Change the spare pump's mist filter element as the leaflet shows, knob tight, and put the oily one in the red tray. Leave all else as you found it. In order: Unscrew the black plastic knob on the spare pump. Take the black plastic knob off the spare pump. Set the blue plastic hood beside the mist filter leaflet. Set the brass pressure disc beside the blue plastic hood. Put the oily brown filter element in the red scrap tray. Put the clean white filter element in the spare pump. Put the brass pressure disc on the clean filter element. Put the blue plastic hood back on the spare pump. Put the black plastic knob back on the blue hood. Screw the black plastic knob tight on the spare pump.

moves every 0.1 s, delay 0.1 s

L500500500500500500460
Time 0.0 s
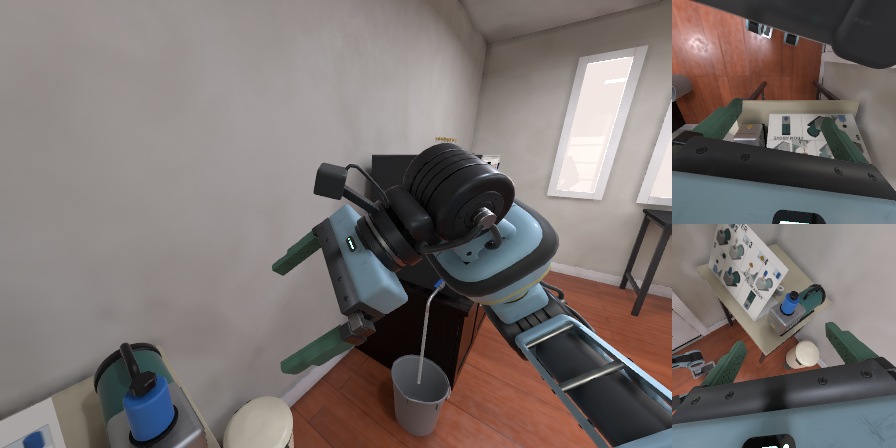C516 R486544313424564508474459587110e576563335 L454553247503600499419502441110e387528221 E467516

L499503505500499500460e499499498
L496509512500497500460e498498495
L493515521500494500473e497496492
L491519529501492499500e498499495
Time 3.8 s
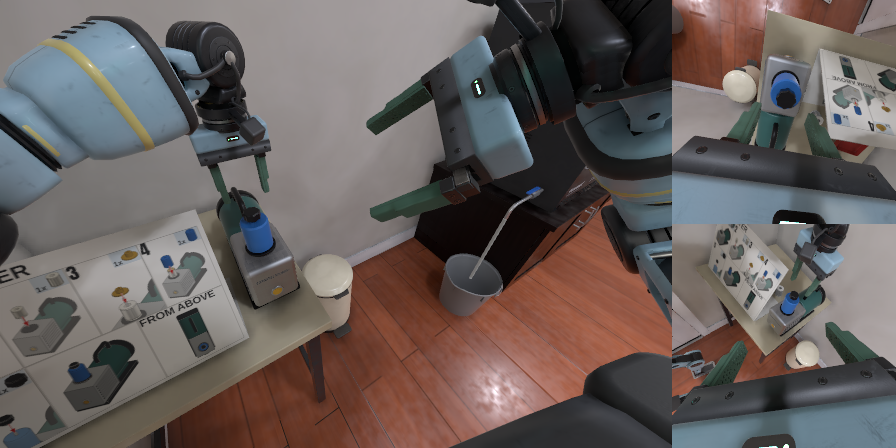C544 R515534316431564533505459591110e608553306 L464566350500600500413500451062e427527284 E487544

hold
hold
hold
hold
L500501499500500500488
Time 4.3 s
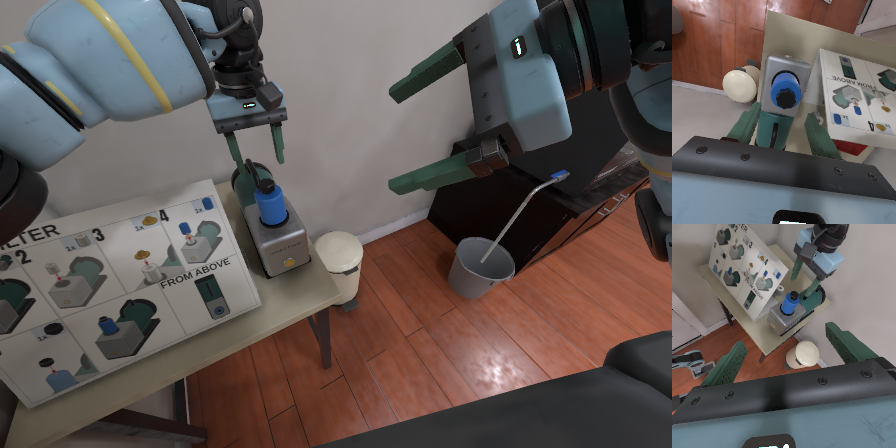C546 R517534316432564535507459591110e609552304 L466566351500600500412500453062e428527286 E488546

L501508497
L501517495
L501523495
L501524496
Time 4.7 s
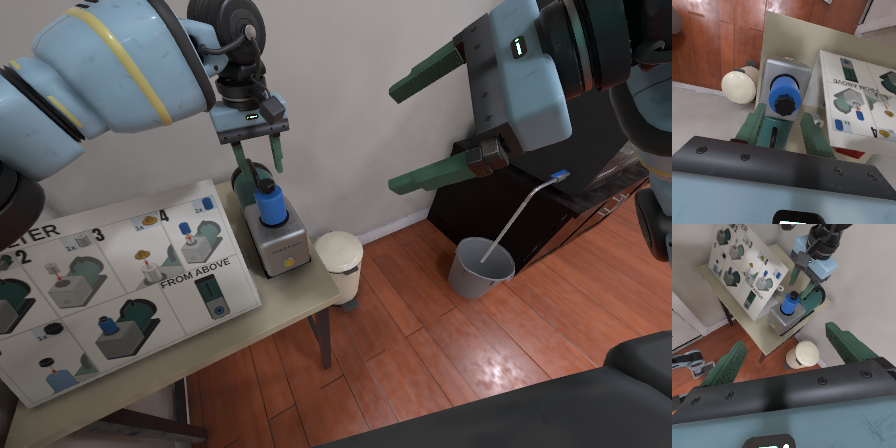C546 R517534316431564535507459591110e609552304 L467571350500600500412500453050e426529286 E488546

L501521498
L500516500
L500509500
hold
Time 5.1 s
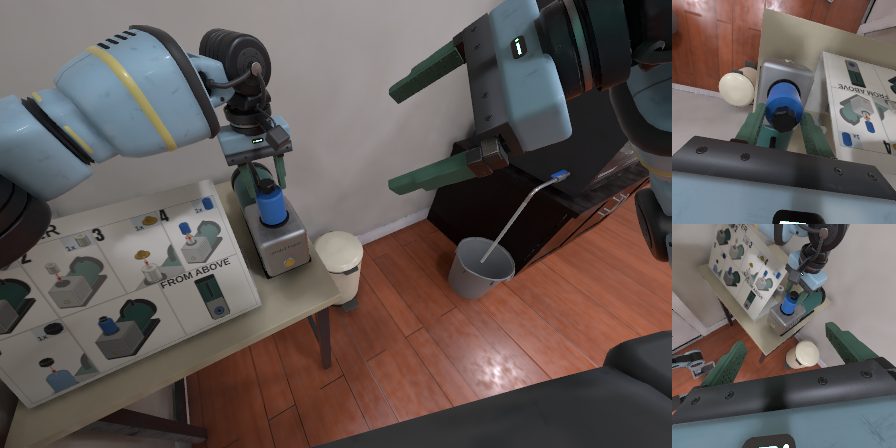C546 R517534316432564535507459591110e609552304 L467579349500600500412500453049e423534286 E488546

hold
L500500500500500500460
L500500500500500500460
L499500500500500500460
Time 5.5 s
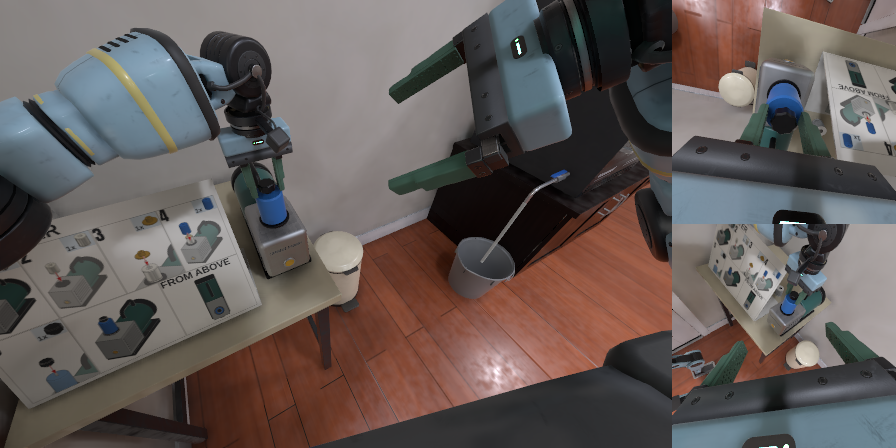C546 R517534316432564535507459591110e609552304 L467579349500600500412500453035e423534286 E488546

L500500500500500500490
L500500500500498500490
L500500500500488500490
L500500500500476500500e500495499
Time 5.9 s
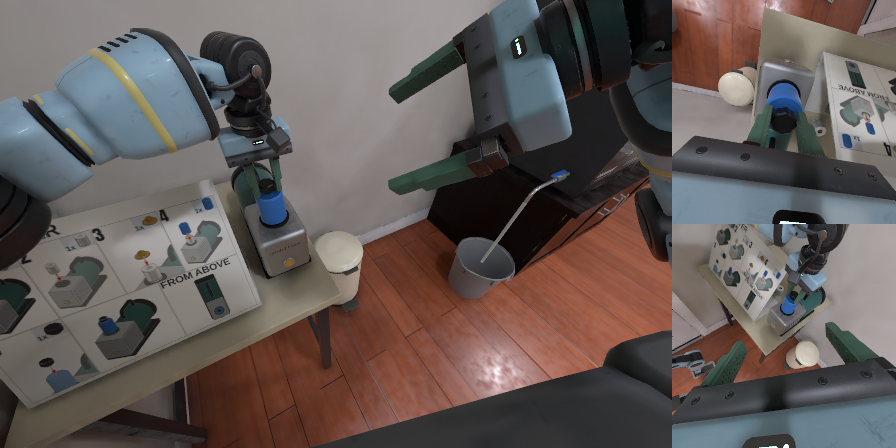C546 R517534316432564535507459591110e609552304 L467579349500600500413500451033e423534286 E488546

L499500500500461500500
L499499500500450499500
L499499500500446499490
L498499500500444500490
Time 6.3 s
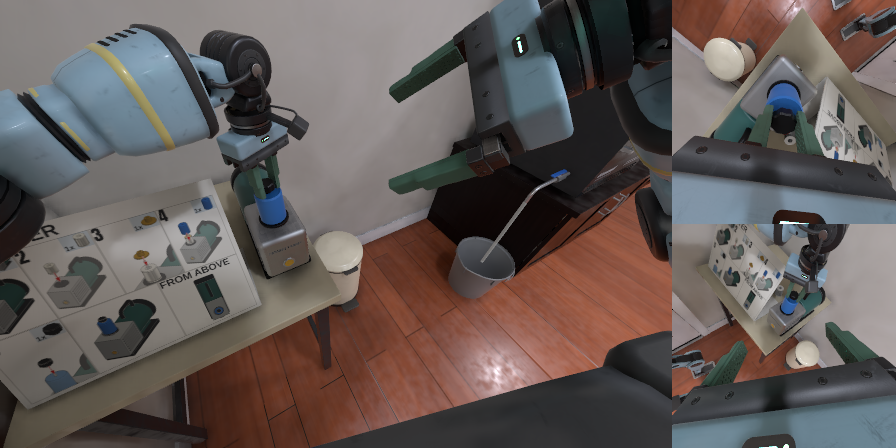C546 R517533316431564535507459591110e609552304 L467579349500600500457500410030e423532285 E488546

L498499499500444500490
L498499499500445500490
L498499498500445500500
L498499497500445500500
